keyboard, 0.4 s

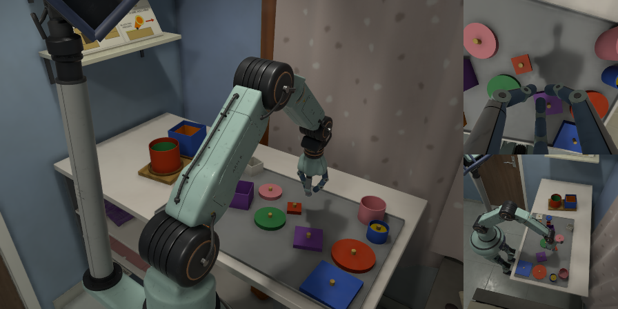R 251 725 1001, 5 99 12, 59 7 -80, 16, tips 0 -16 147, 14 8 146, -14 8 146. Base. Camera 862, -1 51 86, 100 2 0

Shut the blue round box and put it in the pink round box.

> a85 r1 w41 i1 q3
